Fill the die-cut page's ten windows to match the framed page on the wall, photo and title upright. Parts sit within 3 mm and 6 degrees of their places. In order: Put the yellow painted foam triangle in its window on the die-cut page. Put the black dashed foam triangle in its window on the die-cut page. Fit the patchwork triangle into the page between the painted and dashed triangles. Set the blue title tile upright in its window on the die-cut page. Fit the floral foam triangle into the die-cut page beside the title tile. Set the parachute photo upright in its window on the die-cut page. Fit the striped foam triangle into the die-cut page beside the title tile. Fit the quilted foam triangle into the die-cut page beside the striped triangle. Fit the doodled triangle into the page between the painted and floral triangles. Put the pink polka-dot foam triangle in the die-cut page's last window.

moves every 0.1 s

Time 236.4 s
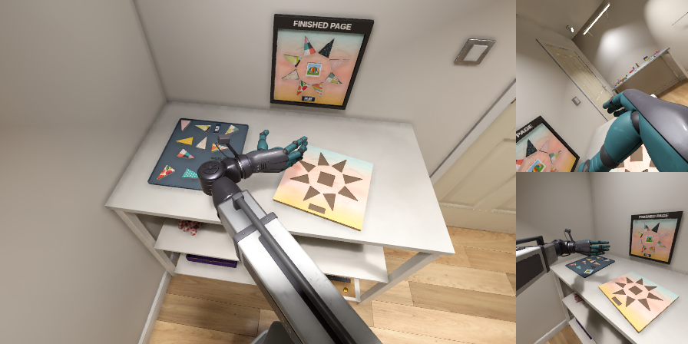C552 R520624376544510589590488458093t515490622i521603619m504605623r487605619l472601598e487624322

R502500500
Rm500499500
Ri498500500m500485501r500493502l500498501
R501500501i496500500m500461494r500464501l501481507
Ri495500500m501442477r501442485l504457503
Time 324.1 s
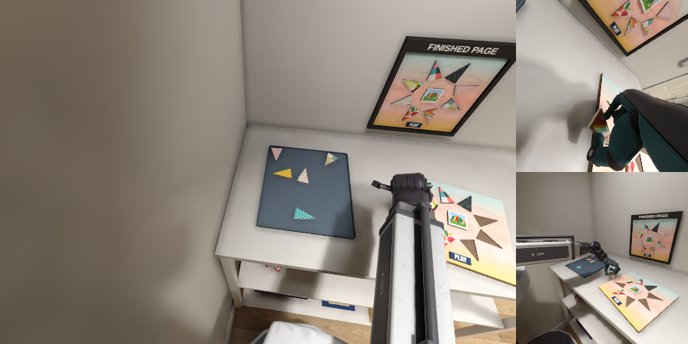C552 R625687355516597480573501568011t517526604i517570605m507533570r492528564l483531556e589635321

R547500463498522498500
R546500462498522497500
R546501462498522497500
R548501464499522497500
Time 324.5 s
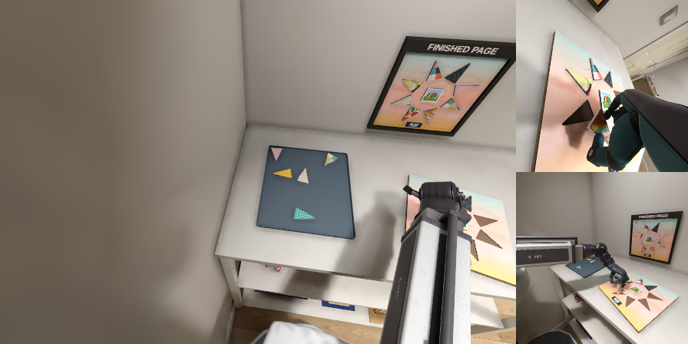C552 R645687338511596474592500540011t517526604i517570605m507533570r492528564l483531556e602635316

R549502467498522497500
R542506474494519497500
R531510483492514498500
R517507492494507499500
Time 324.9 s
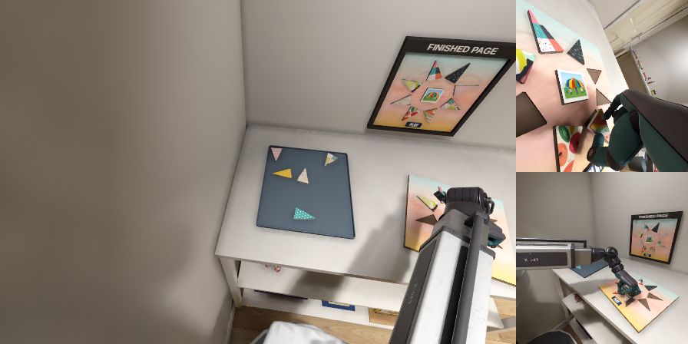C552 R663690326505594466599499513011t517526604i517570605m507533570r492528564l483531556e617638317

hold
hold
R500501501500500500500
hold
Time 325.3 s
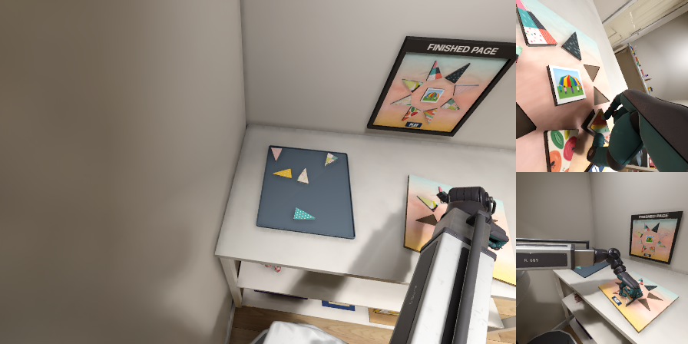C552 R664690325505593464599499511011t517526604i517570605m507533570r492528564l483531556e618639318

R503504500
R504507500
R503507500500500501500
R501506500t501504499i501496499
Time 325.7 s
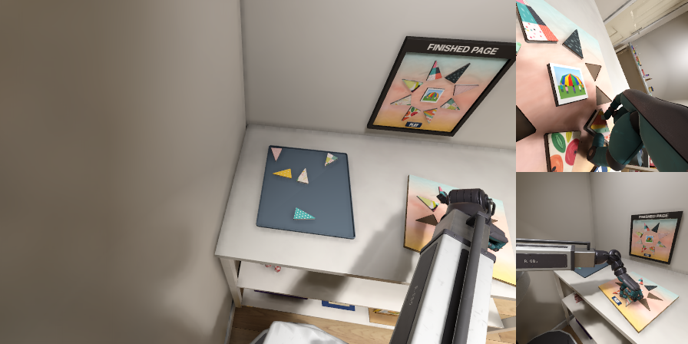C552 R665692325504593464599500511011t517526604i517570605m507533570r492528564l483531556e619641318

Rt500501500i500499500
Rt500499500i500501500r500500501
Rr500500501
Rt500499500i500501500r500500499
